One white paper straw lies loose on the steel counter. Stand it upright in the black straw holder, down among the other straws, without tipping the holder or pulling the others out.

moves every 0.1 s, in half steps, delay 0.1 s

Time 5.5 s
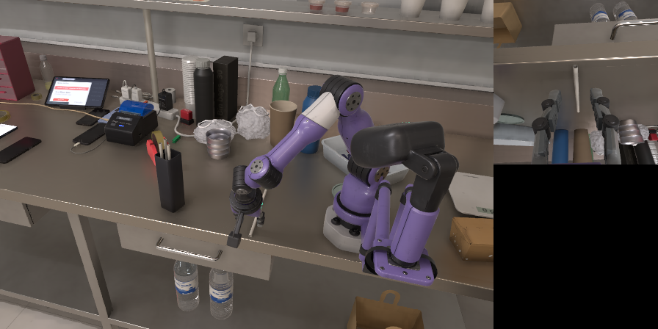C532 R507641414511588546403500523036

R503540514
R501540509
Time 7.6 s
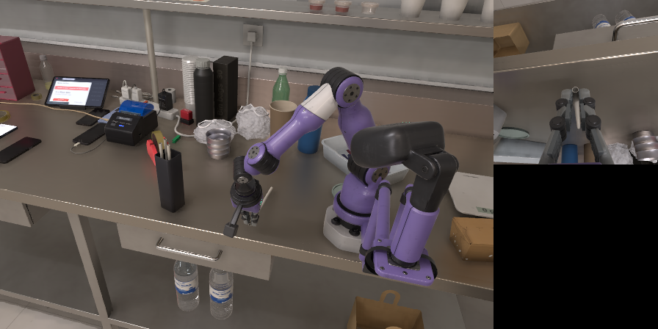C532 R507642417511594532406500535007

R495440507482518508500
R496456505487514506500
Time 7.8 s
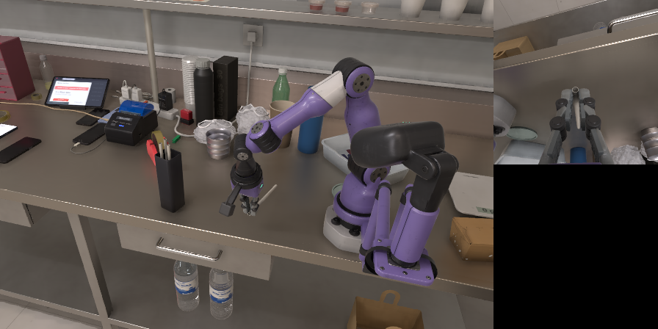C532 R507634418510597523409499542007

R497478503
R499494502
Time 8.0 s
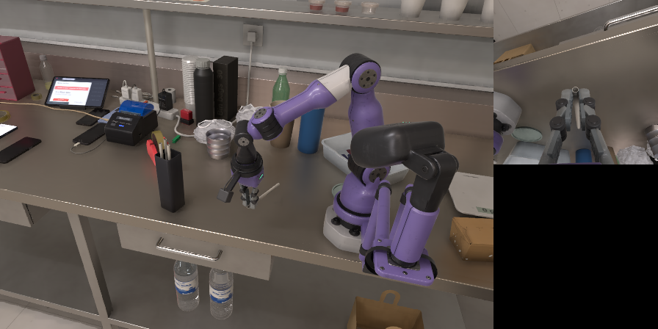C532 R506630419509598519411499546007

R500500500500500500500
hold
R500498500
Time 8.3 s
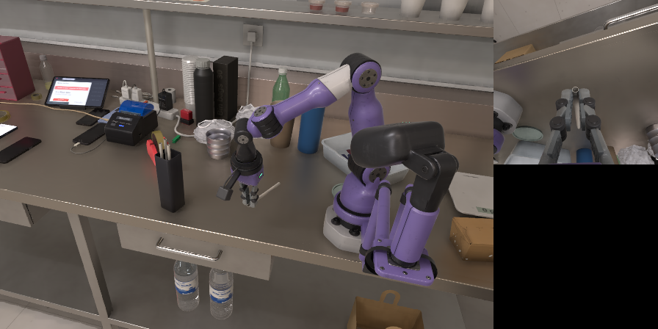C532 R506630419509598519411500546007

R500490500497504501500
R499476502494508504500
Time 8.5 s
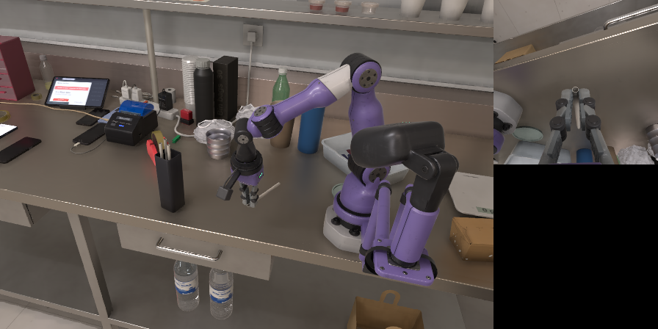C532 R506630419509598519411500546007

R499456504488514509500
R498436506485518512500
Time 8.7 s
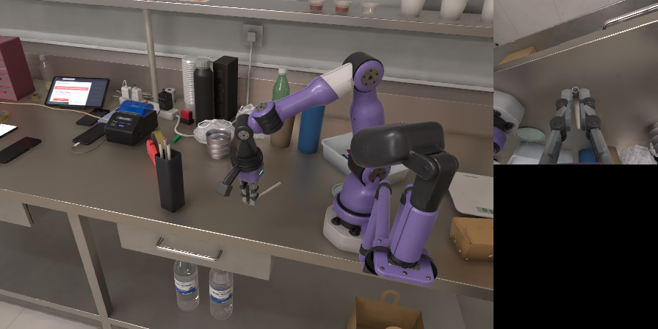C532 R506627419508598516413499549007

R495424509484522515500
R490418509485526518500
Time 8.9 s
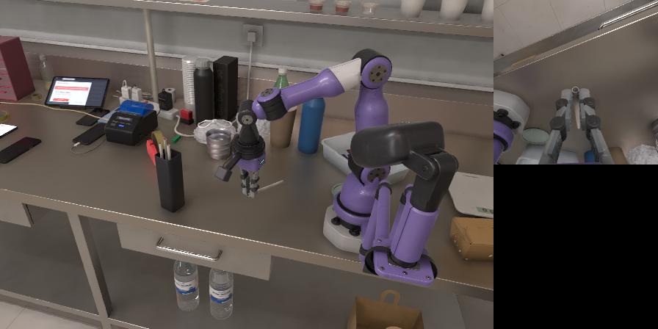C532 R506620419505599510416498555007

R487418512488526521500
R484422513492526523500
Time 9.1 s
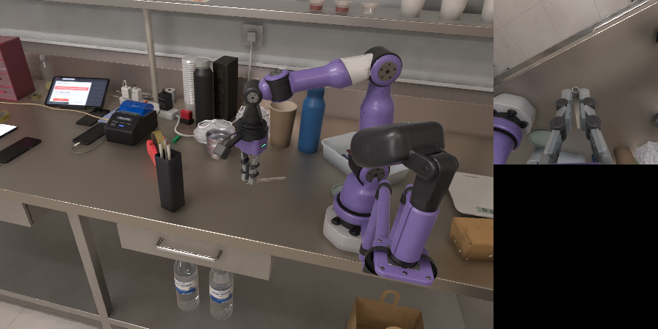C532 R505611420498600504422496563007

R481426512492526523500
R478430513493526525500
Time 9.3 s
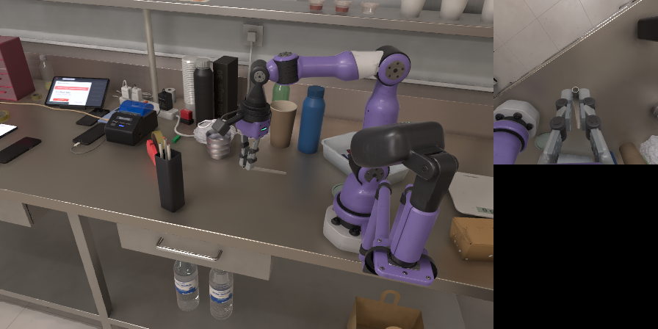C532 R503602422490599501429492570007

R477434515493526525500
R477436515493524525500
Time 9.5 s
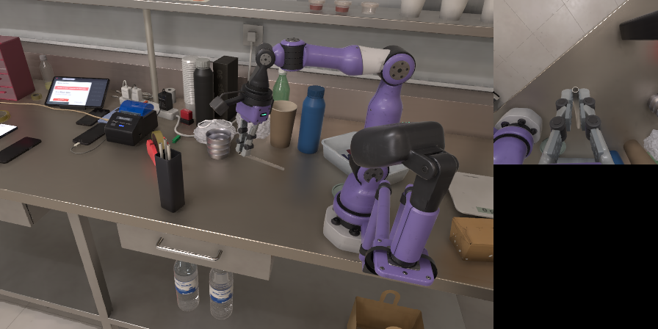C532 R501595423481598500437488577007

R476440514492524527500
R473442516492522527500
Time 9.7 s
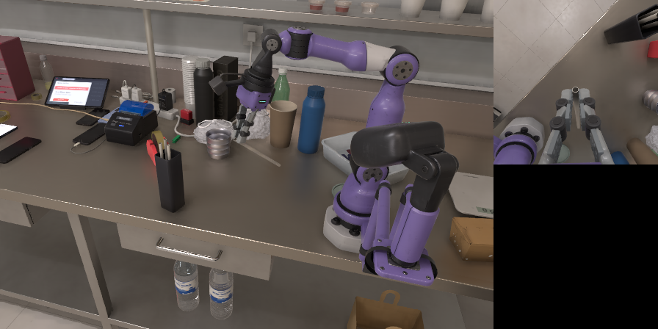C532 R499587425472596499446485583007

R470444517492522527500
R469446516492522529500
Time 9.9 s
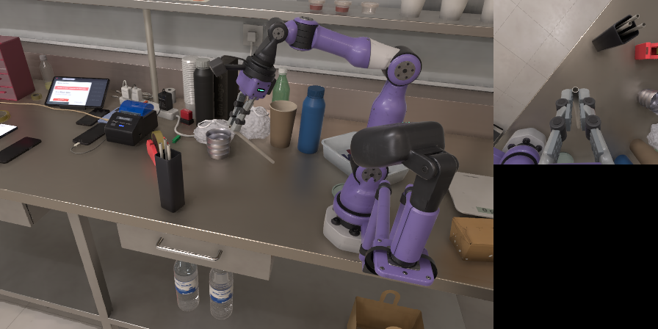C532 R496581426462593499455482587007

R469448516491520531500
R468450518489520530500
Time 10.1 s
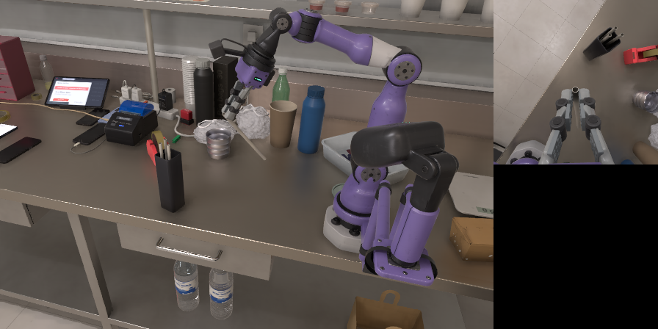C532 R492575428452588500465481592007

R463450520487518529500
R460452522487516529500
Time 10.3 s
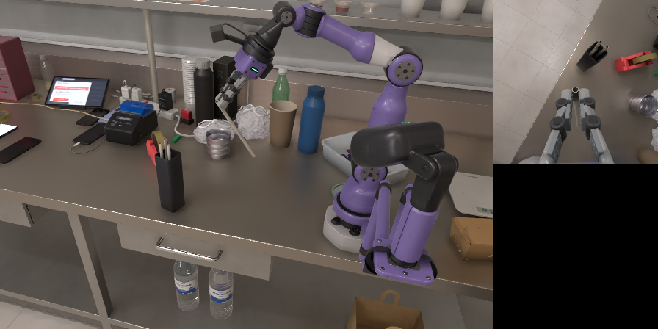C532 R489570430443582501474481595007

R458454523487516529500
R452454525485516529500
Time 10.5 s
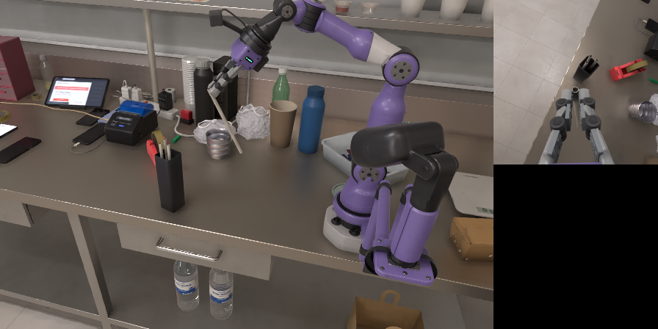C532 R485564432434575500482484597007

R444458531485514531500
R438464535485512531500
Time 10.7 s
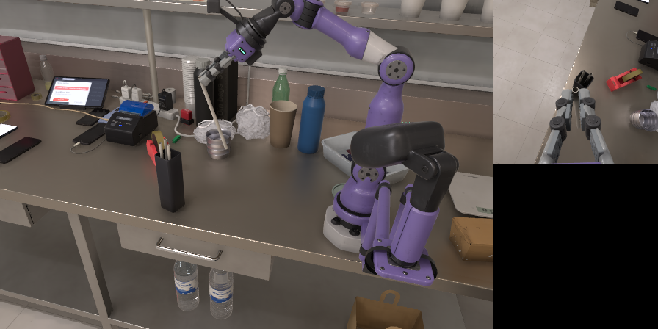C532 R479559435427568501489488599007

R436474536486510531500
R436486536488508527500
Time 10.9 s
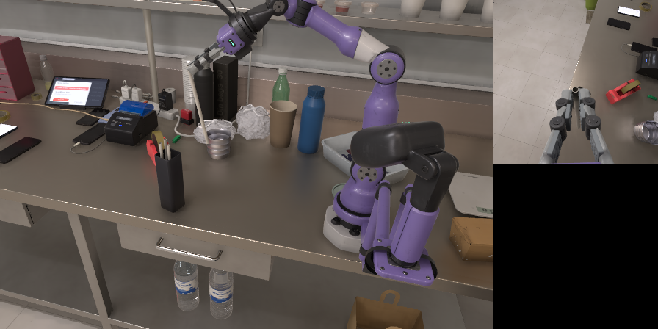C532 R473555439420560500495493600007

R449496528492506521500
R466500517496504516500
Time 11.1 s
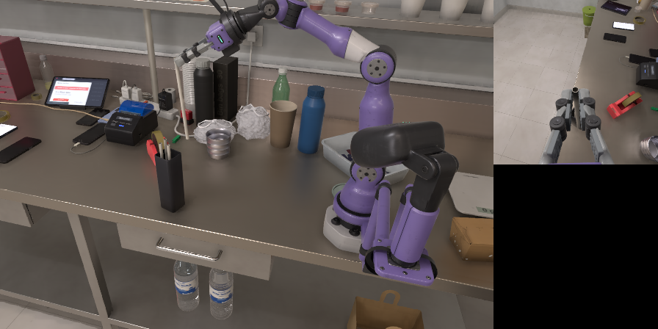C532 R465553443414551500498497600007

R482502508
hold
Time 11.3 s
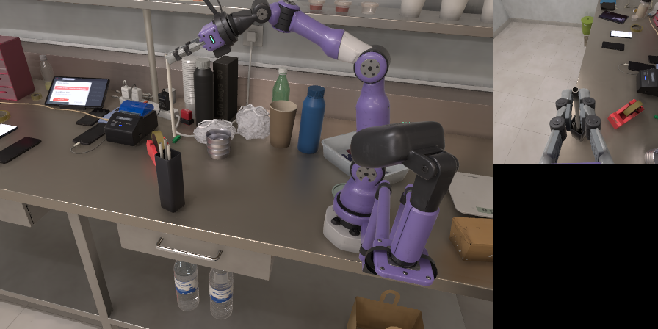C532 R462553445411546500500499600007

hold
hold
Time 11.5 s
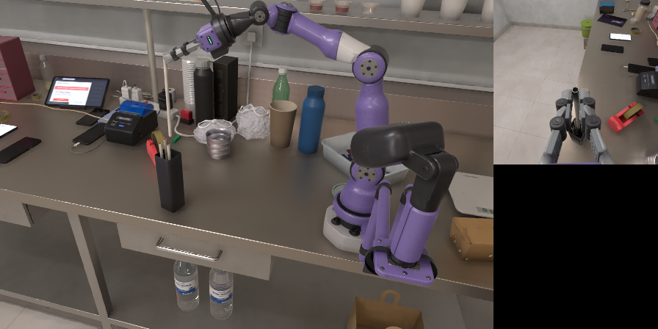C532 R461553445411545501500499600007

R502508501
R502516501
R502526501
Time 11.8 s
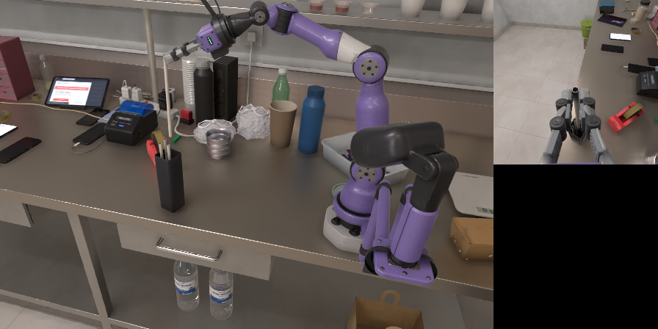C532 R461554445411545501500499600007

R502536501
R502546501
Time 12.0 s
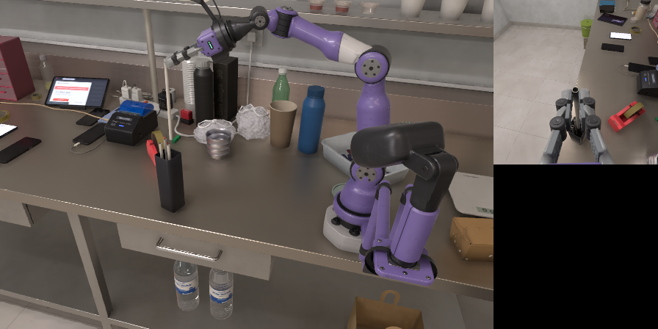C532 R461557445411545501500499600007

R500556500
R500568500
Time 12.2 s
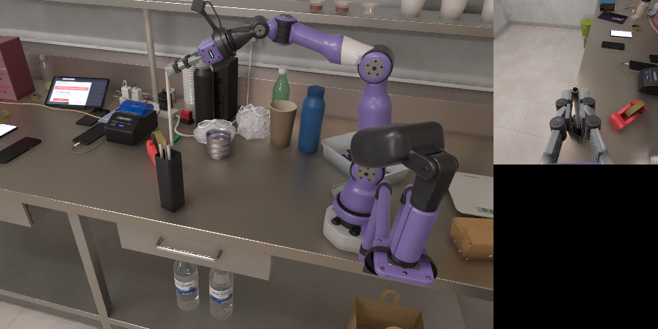C532 R461562445411545501500499600007

R503578499
R503582499
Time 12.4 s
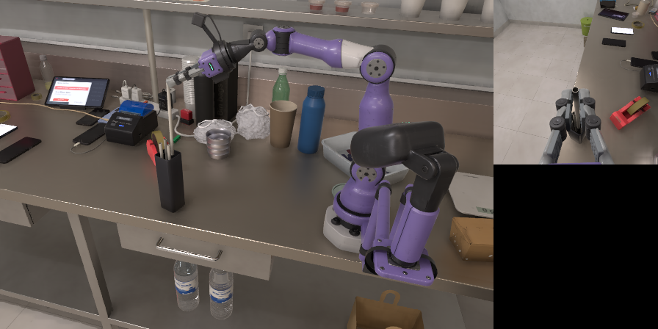C532 R461569445411545501500499600007

R500584500
R500584500
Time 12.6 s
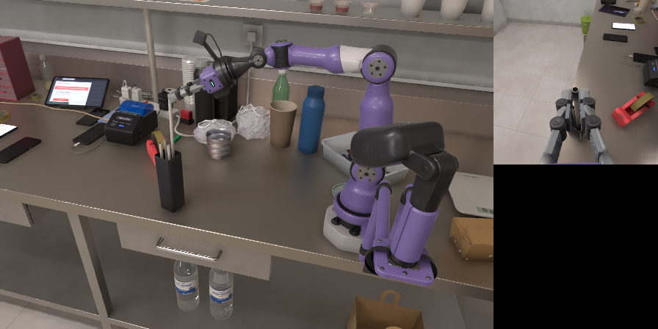C532 R461578445411545501500499600007

R502582501
R502576501
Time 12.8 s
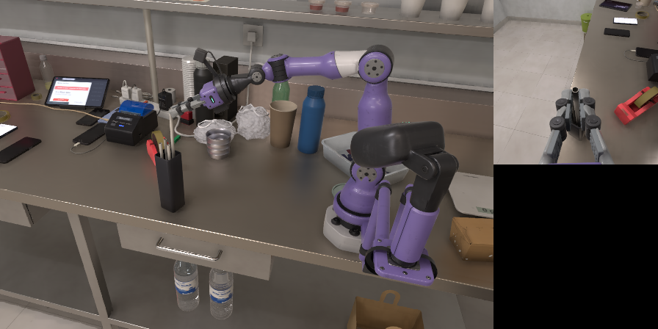C532 R461587445411545501500499600007

R500568500498502499500
R500556500
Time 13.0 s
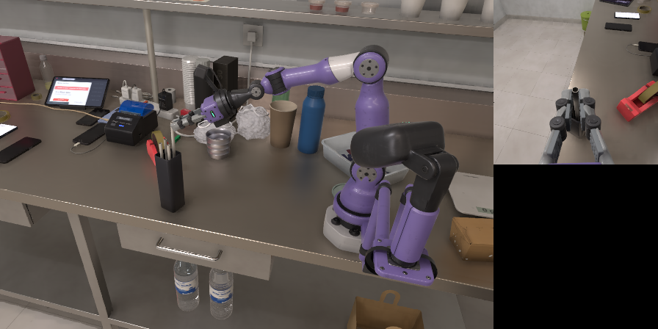C532 R461596445411545501500499600007

R502544501
R502530501
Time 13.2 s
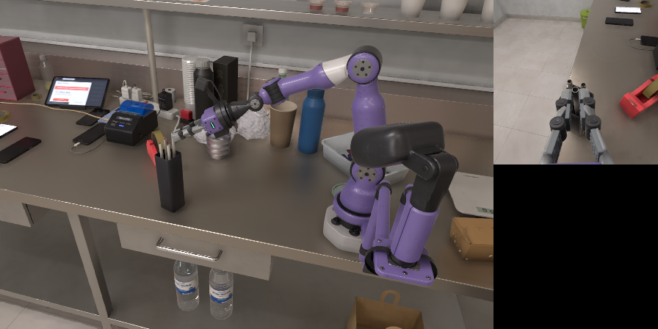C532 R461602445411545501501500600007

R500518500
hold
